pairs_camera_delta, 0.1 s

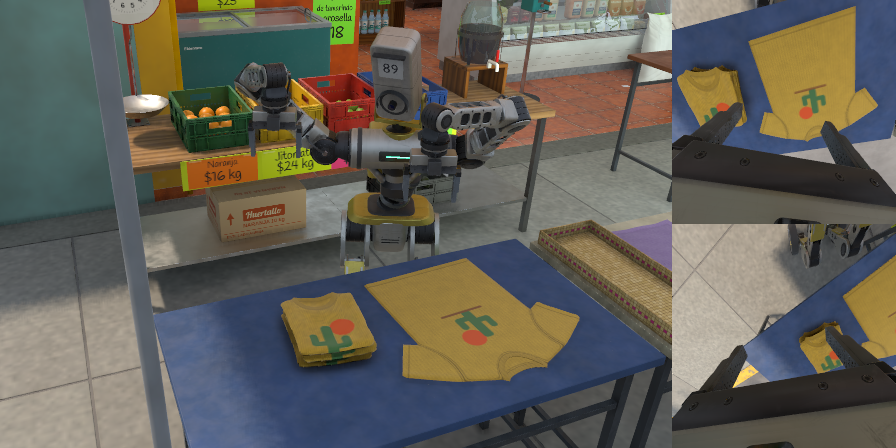R -161 -193 1786, -2 88 48, 100 3 -2, 110. L 237 -70 1684, -2 88 48, 100 3 -2, 110. Base. Camera 1091, 2 -88 -48

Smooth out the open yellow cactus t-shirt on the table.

R: position x=+0 y=+0 z=+0 | L: position x=+0 y=+0 z=+0 | base forward=+9 left=+0 turn_left=-0.4
